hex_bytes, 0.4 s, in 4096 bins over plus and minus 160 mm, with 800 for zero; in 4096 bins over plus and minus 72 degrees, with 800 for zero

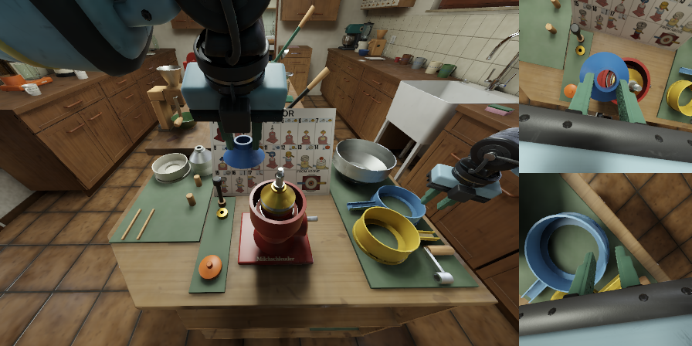R 502 397 315, 10 98 15, 86 -1 -50, 28. L -28 157 255, -2 92 38, 100 1 2, 32. Base. Head 0 42. Camera 1287, 0 67 74, 100 0 0

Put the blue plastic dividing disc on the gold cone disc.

800800800800800800BE17BFADF79B800800800C24800800800800800
